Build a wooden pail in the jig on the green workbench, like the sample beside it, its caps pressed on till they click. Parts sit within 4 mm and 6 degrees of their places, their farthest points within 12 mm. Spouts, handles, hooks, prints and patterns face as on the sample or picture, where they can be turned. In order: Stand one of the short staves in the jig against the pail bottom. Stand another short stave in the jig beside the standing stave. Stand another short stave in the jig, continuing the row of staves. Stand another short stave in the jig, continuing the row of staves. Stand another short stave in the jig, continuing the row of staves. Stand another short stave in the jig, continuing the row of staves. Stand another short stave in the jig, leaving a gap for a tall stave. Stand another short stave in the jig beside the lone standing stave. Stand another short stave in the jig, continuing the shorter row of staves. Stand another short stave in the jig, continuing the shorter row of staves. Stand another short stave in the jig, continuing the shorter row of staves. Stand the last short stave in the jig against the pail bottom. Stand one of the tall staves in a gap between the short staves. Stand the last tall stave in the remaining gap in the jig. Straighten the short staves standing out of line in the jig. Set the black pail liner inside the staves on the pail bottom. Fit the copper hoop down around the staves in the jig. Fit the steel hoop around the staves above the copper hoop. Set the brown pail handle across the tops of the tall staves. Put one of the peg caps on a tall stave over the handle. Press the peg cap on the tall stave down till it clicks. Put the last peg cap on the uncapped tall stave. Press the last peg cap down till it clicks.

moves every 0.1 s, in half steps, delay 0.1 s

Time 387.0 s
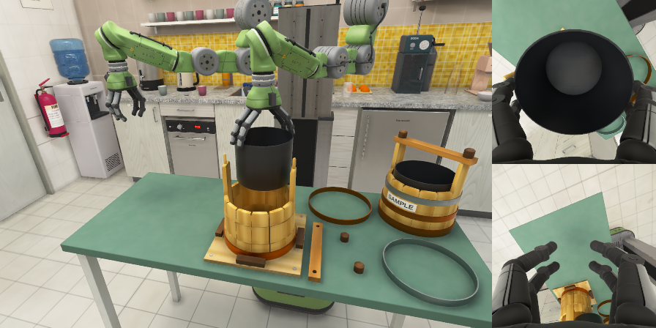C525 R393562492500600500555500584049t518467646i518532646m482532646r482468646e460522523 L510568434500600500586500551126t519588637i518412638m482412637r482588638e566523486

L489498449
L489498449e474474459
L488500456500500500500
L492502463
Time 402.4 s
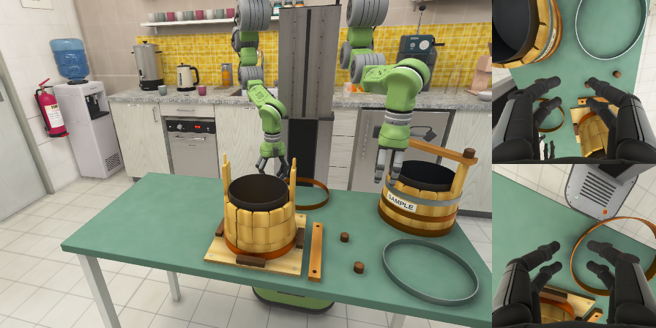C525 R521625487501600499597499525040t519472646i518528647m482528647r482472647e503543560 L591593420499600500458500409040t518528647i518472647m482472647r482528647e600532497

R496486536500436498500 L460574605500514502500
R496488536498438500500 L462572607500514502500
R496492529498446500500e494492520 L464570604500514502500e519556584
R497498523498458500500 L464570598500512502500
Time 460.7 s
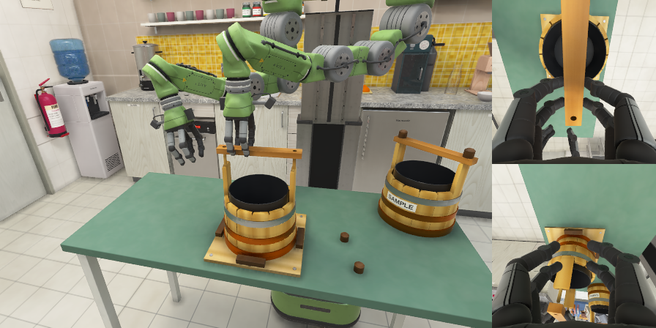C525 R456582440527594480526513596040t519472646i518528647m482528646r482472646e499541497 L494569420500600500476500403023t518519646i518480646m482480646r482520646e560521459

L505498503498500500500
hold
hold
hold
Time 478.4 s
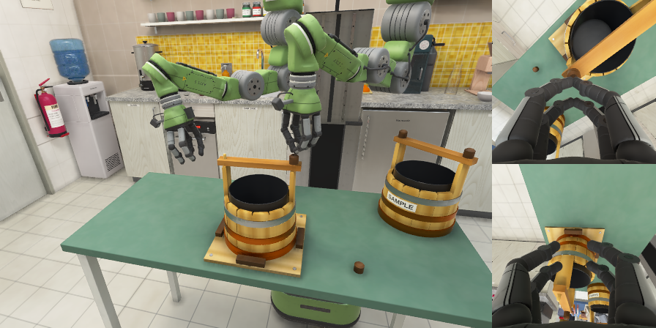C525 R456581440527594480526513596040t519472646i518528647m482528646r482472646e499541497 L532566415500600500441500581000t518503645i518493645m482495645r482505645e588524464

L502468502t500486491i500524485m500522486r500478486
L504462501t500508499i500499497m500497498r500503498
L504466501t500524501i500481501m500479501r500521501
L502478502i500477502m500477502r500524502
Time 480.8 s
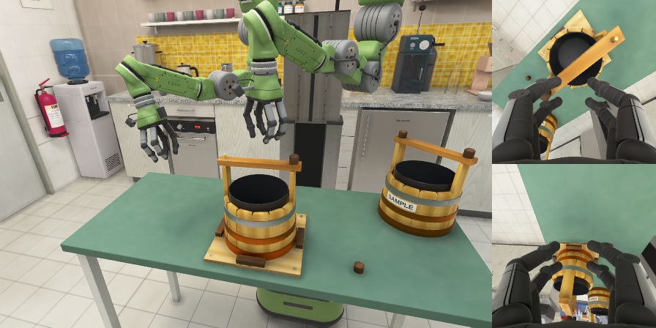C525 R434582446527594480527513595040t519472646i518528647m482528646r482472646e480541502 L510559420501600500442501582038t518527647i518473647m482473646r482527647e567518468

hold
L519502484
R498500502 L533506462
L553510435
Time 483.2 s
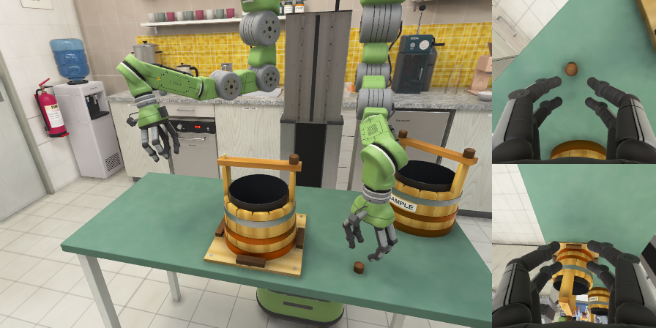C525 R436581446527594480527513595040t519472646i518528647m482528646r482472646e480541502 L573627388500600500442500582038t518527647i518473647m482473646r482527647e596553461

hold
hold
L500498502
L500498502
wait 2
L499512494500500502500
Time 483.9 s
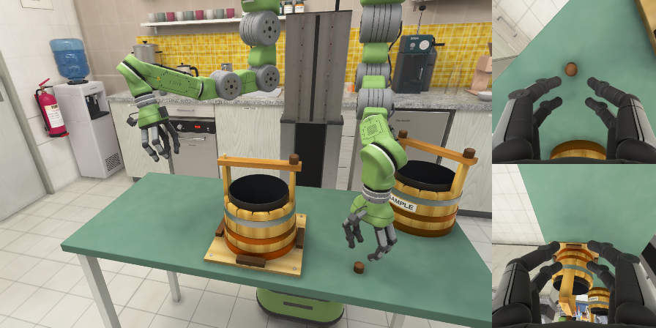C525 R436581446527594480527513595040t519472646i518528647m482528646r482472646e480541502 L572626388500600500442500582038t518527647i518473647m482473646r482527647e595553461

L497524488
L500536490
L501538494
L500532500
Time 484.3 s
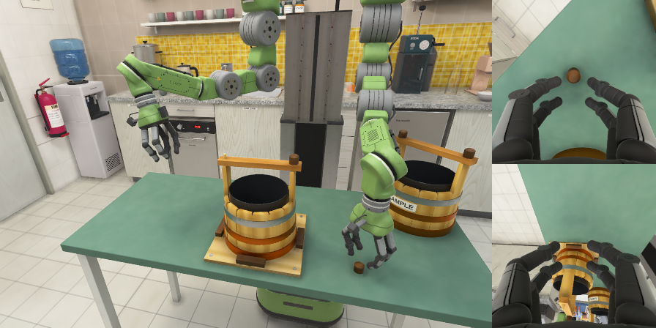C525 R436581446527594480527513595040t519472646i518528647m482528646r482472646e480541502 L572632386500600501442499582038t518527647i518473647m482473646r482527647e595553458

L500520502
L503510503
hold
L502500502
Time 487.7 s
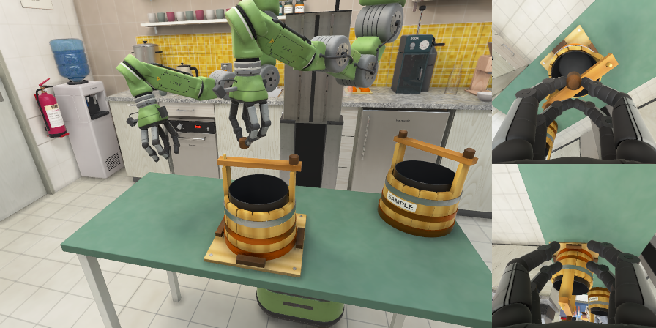C525 R435581446527594480527513595040t519472646i518528647m482528646r482472646e480541502 L498558415500600500442500582018t518516646i518482646m482494642r482505642e558515460

L452514568t500484494i500523490m500510495r500490495
L472506541t500485494r500491495
L490502519
Li500522491m500509496r500492496
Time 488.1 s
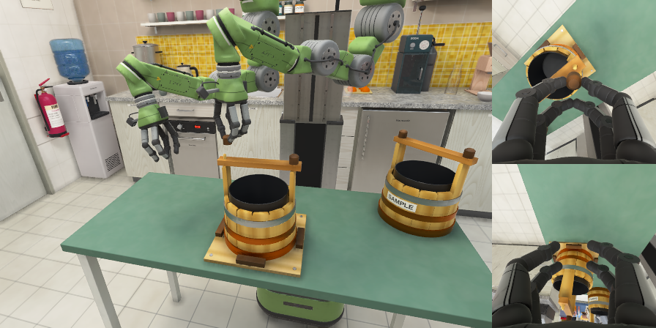C525 R435581446527594480527513595040t519472646i518528647m482528646r482472646e480541502 L488561427500600500442500582018t518517646i518482646m482494643r482505642e552518467

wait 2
Lt500486494i500521491m500508496
hold
L505498503r500493496
hold
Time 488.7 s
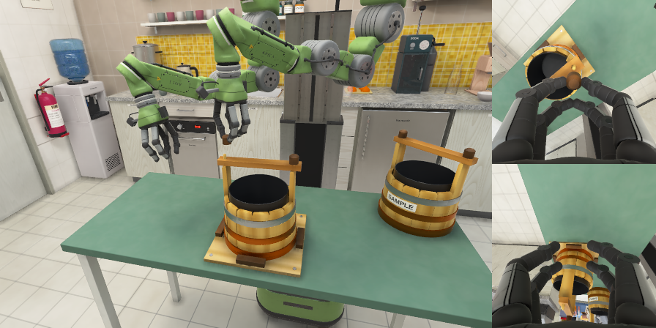C525 R436581446527594480527513595040t519472646i518528647m482528646r482472646e480541502 L488561427500600500442500582018t518517646i518482646m482494643r482505642e552518467

hold
hold
L497514497
L492530493
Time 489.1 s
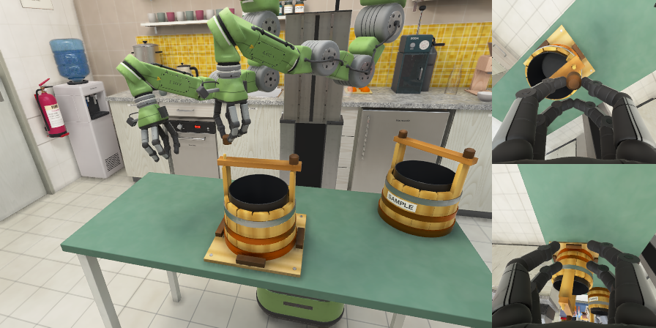C525 R436581446527594480527513595040t519472646i518528647m482528646r482472646e480541502 L488561427499600500442500582018t518517646i518482646m482494642r482505642e552518467

L492534493t500485494i500522491m500509496r500491496
L497528497
L502524500500500500500
L504522501
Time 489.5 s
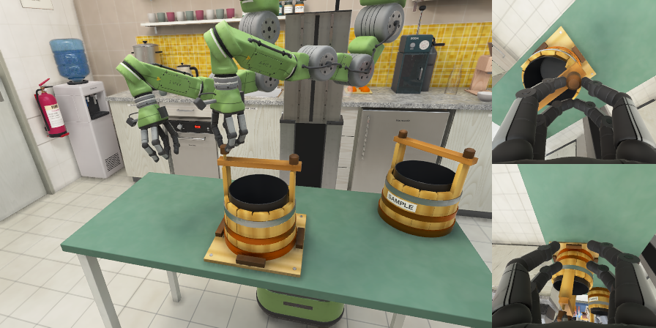C525 R435581445527594480527513595040t519472646i518528647m482528646r482472646e480541502 L486568426500600500442500582018t518517646i518482646m482494642r482505642e551521466

L502518502
L503518503
hold
L505508503
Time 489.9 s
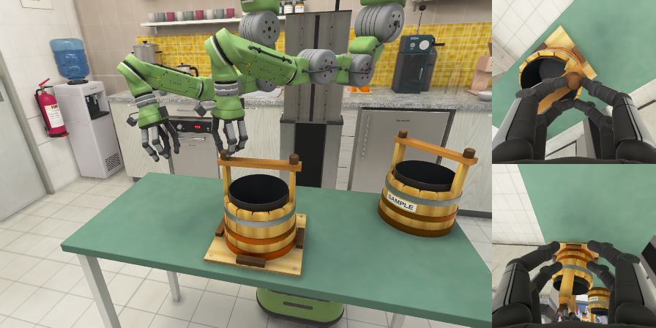C525 R436581446527594480527513595040t519472646i518528647m482528646r482472646e480541502 L486571426500600500442500582018t518516646i518482646m482494642r482505642e551524466

hold
hold
L504502501t500489496i500516494m500506497r500494497
L504498501t500496499i500506498m500502499r500498499
L505498503t500501500i500499500m500499500r500501500
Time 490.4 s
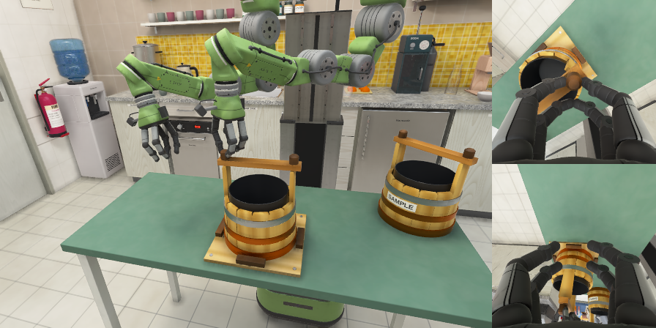C525 R436581446527594480527513595040t519472646i518528647m482528646r482472646e480541502 L486571426499600500442500582018t518517646i518482646m482494642r482505642e551524466

L505498503t500501500i500499500m500499500r500501500
L505494503t500502500i500499500m500498500r500502500
L504486501t500502500i500498500m500498500r500502500
L504476501t500505500i500495500m500492501r500508501
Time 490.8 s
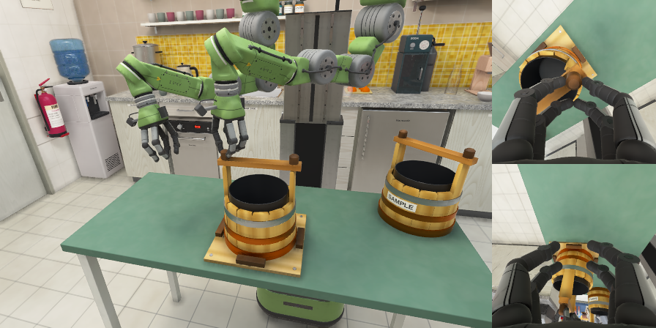C525 R435581446527594480527513595040t519472646i518528647m482528646r482472646e480541502 L487571426500600500442500582022t518519647i518480646m482492643r482507642e551524466

L505472503m500489503r500511503
L503480503500500498500t500502500i500497500m500489503r500512503
L502490502i500501500m500492503r500509503
Li500501500m500495501r500506502
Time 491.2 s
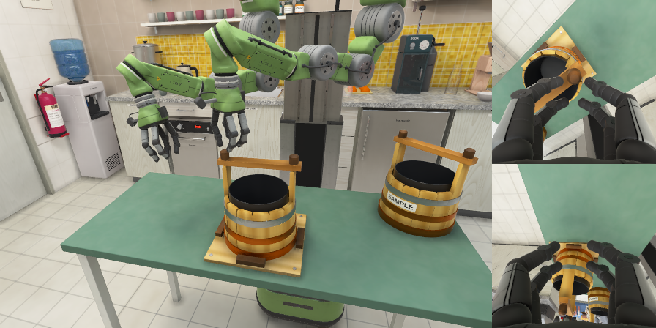C525 R436581446527594480527513595040t519472646i518528647m482528646r482472646e480541502 L487566426500600500442500582031t518523647i518476647m482483645r482517645e551521466

hold
Lt500497499i500502500m500502500r500498500
Lt500494499i500505500m500504500r500495500
Lt500495500
Lt500496500i500505500m500504500r500496500
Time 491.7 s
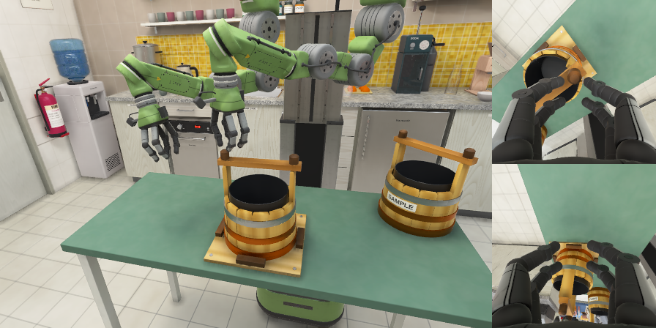C525 R435581446527594480527513595040t519472646i518528647m482528646r482472646e480541502 L487566426501600500442500582026t518520646i518478646m482480646r482520646e550520466

Lt500496500i500505500m500504500r500495500
Lt500495500i500505500m500504500
Li500505500m500504500r500495500
Lt500496500i500505500m500504500r500495500
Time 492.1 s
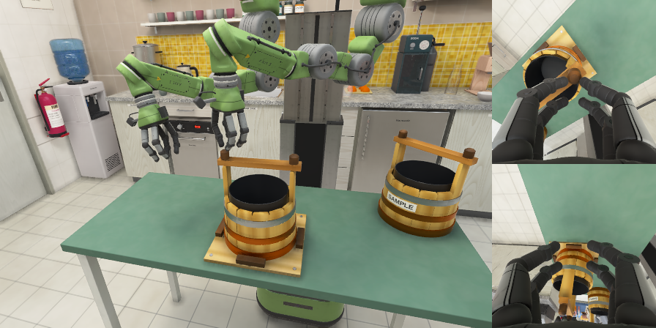C525 R435581446527594480527513595040t519472646i518528647m482528646r482472646e480541502 L487566426501600500442500582014t518515646i518484647m482484646r482515646e550520466

Lt500496500i500505500m500504500r500495500
Lt500496500i500505500m500504500r500495500
Lt500496500i500505500m500504500r500495500
Lt500496500i500505500m500504500r500495500
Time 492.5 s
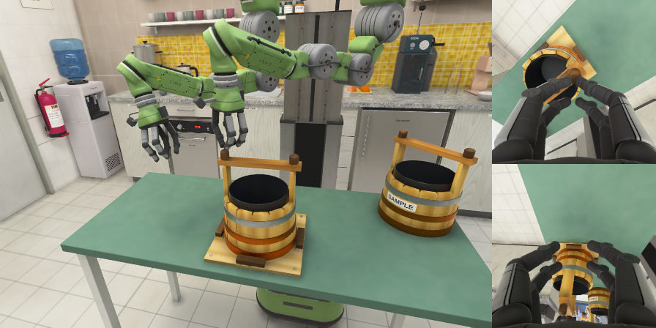C525 R435581446527594480527513595040t519472646i518528647m482528646r482472646e480541502 L487566426501600500442500582004t518510646i518490647m482489646r482509647e550520466

Lt500496500i500505500m500504500r500496500
L504506501m500504500
L502512502t500499499i500503499m500501499r500498499
L503516503498500502500t500496498i500507497m500506498r500493497
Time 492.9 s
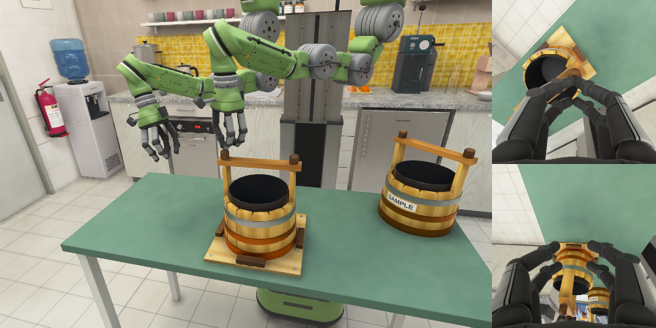C525 R435581446527594480527513595040t519472646i518528647m482528646r482472646e480541502 L487567426501600500442500582000t518506647i518493647m482492647r482506647e551521466

L505522503t500486493i500520489m500519490r500480489
L505528503t500476487i500532480m500532480r500468479
L504530501t500473483i500537474m500537474r500463473
L504530501
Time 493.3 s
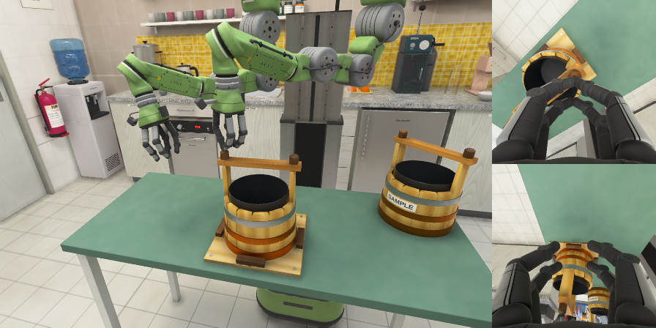C525 R436581446527594480527513595040t519472646i518528647m482528646r482472646e480541502 L486568426498600499442500582000t518505645i518495646m482494646r482504646e551523467

hold
hold
L506516501
L507504503
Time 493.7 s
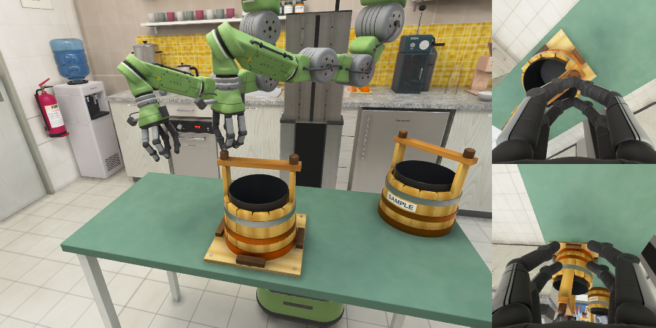C525 R436581446527594480527513595040t519472646i518528647m482528646r482472646e479541502 L486568426498600498442500582000t518504645i518495645m482494646r482503646e551523466

L504496501
L505490503
L505488503
hold
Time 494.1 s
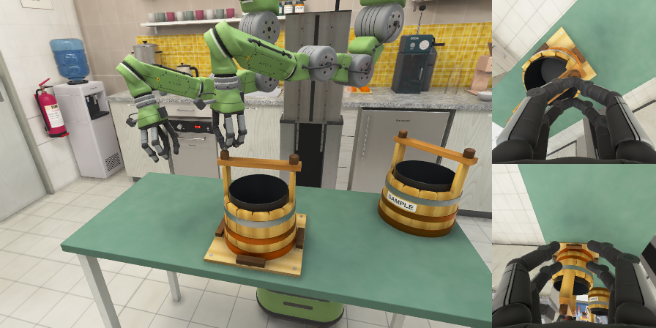C525 R435581445527594480527513595040t519472646i518528647m482528646r482472646e480541502 L486567426500600500442500582000t518504645i518495646m482494646r482503646e551522466

hold
hold
L504480501t500476485i500536475m500535476
L506462499500498500500t500487492i500523485m500523485r500478485
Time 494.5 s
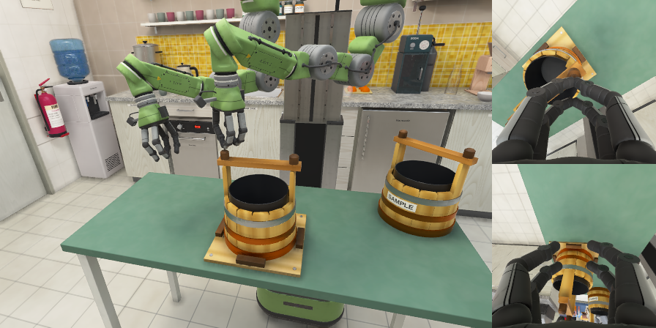C525 R436581446527594480527513595040t519472646i518528647m482528646r482472646e480541502 L487566426500600500442500582000t518504645i518495646m482494646r482503646e551521466

L514458491503490503500t500511500i500495498m500495498r500507498
L527472482505480505500t500528501i500473501m500474501r500528501
L544486466510464506500i500470502m500472501r500530501
L559496452514450507500t500521501m500476502
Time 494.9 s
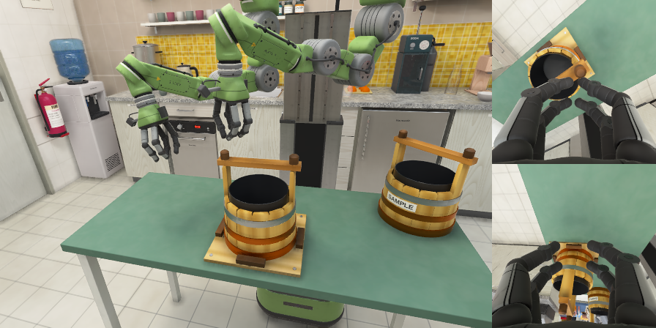C525 R435581446527594480527513595040t519472646i518528647m482528646r482472646e480541502 L490559423497600502434497575020t518521646i518484645m482483646r482516646e553517465

L573500439520438506500t500508500
L581502431524432505500i500496500m500496500r500504500e548506450
L583502429526428505500m500499500e550500446
L583502429525428503500e550500446
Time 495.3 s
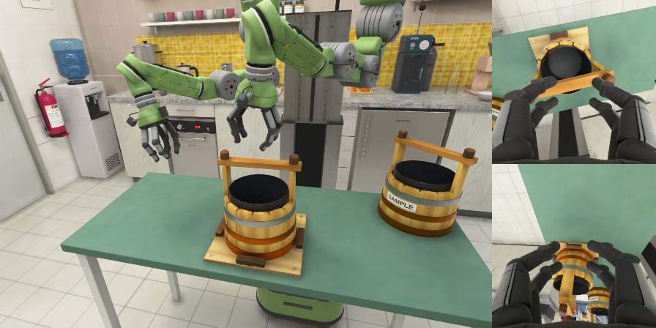C525 R436581445527594480527513595040t519472646i518528647m482528646r482472646e480541502 L504559410489598514408485537052t518534646i518466647m482466646r482534646e561519456

L583502429527428500500t500499500i500501500m500501500r500499500
L585502430530430497500
L585500430532432495500e545482435
L581500431534434495500e543476437
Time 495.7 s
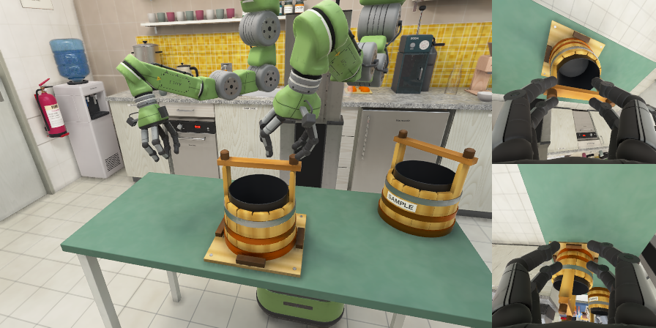C525 R436581446527594480527513595040t519472646i518528647m482528646r482472646e480541502 L521560395479594526403483482051t518533646i518467647m482467646r482533646e572519445

L574502437529440494500
L564502447527450492500
L549500463519464494500
L532498477513476495500
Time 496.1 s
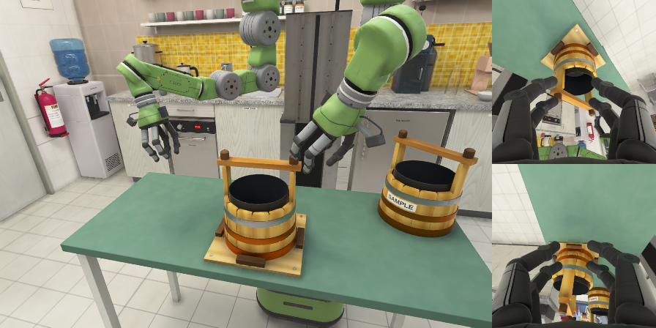C525 R436581445527594480527513595040t519472646i518528647m482528646r482472646e480541503 L535560382471589536418496443050t518533646i518467647m482467646r482533646e580515432

L516498490505488497500
hold
L503500505
hold
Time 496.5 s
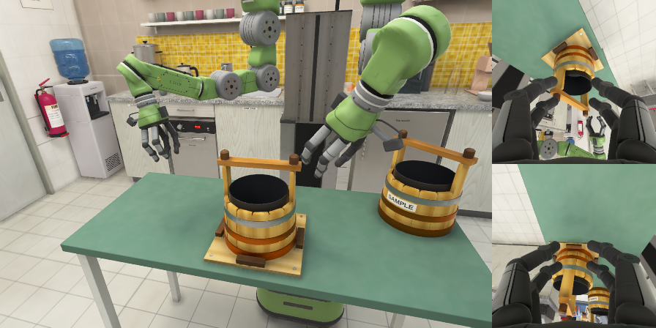C525 R436581446527594480527513595040t519472646i518528647m482528646r482472646e480541503 L538560379470588537423500436050t518533646i518467647m482467646r482533646e583513429

hold
hold
hold
hold
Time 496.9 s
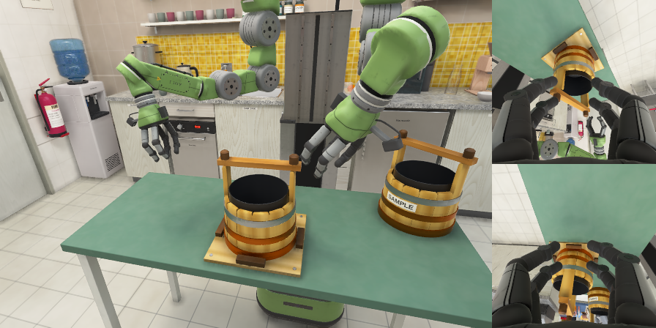C525 R436581446527594480527513595040t519472646i518528647m482528646r482472646e480541503 L538560379470588537423500437050t518533646i518467647m482467646r482533646e583513429

hold
hold
hold
hold
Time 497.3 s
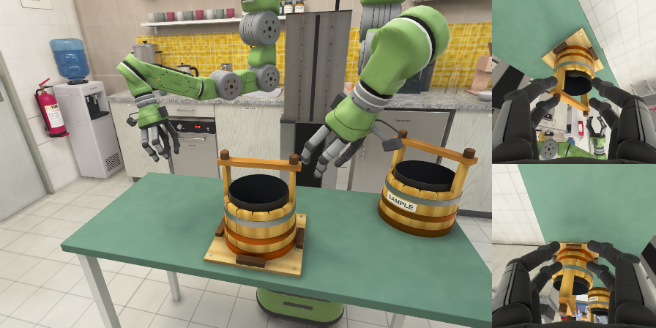C525 R435581446527594480527513595040t519472646i518528647m482528646r482472646e480541503 L538560379470588537423500437050t518533646i518467647m482467646r482533646e583513429

done
